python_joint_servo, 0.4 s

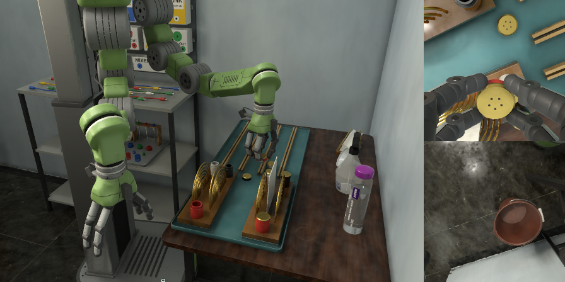R joints 70 -31 81 64 115 153 -16, 202 -536 154, 0 0 -100, 48 88 0, 126, tips 18 -74 147, 18 74 147, -18 74 147, -18 -74 147. L joints -36 18 43 48 127 138 38, 501 -106 134, 0 0 -100, 58 82 0, 14, tips 19 16 146, 18 -14 146, -18 -18 146, -18 19 147. Torso joints 664. Base. Camera 511 -1138 698, -14 88 -45, 99 16 -1
right.servo_j([1.227, -0.539, 1.420, 1.119, 2.012, 2.677, -0.284])
right.gripper.move(0.126)
right.move_thumb(0.018, -0.074, 0.147)
right.move_index(0.018, 0.074, 0.147)
right.move_middle(-0.018, 0.074, 0.147)
right.move_ring(-0.018, -0.074, 0.147)
left.servo_j([-0.625, 0.310, 0.747, 0.833, 2.217, 2.417, 0.656])
left.gripper.move(0.014)
left.move_thumb(0.019, 0.016, 0.146)
left.move_index(0.018, -0.014, 0.146)
left.move_middle(-0.018, -0.018, 0.146)
left.move_ring(-0.018, 0.019, 0.147)
torso.move(0.664)
base.move(0.000, 0.000, 0.000)

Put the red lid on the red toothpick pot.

right.servo_j([1.227, -0.540, 1.421, 1.120, 2.012, 2.677, -0.284])
left.servo_j([-0.808, 0.394, 0.691, 0.806, 2.224, 2.416, 0.727])
left.gripper.move(0.000)
left.move_thumb(0.018, 0.012, 0.145)
left.move_index(0.018, -0.008, 0.144)
left.move_middle(-0.018, -0.010, 0.143)
left.move_ring(-0.018, 0.009, 0.144)
